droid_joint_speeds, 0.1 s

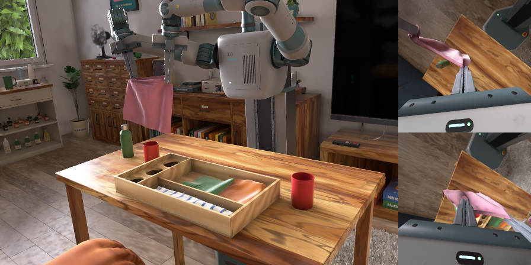R joints 119 60 -94 111 -62 94 -142, 507 -334 302, 0 24 -97, -29 93 23, 2. L joints 117 12 -94 99 117 -75 -49, 509 -130 303, 0 -20 -98, -71 69 -14, 2. Torso joints 604. Base. Camera 1425 802 460, -73 -63 -28, -64 77 -6

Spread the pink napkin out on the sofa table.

[-0.03, 0.15, 0.03, -0.12, -0.03, 0.10, -0.08, 1.00, -0.03, -0.21, 0.03, -0.20, -0.04, 0.00, 0.02, 1.00, 0.000, 0.000, 0.000, 0.00]
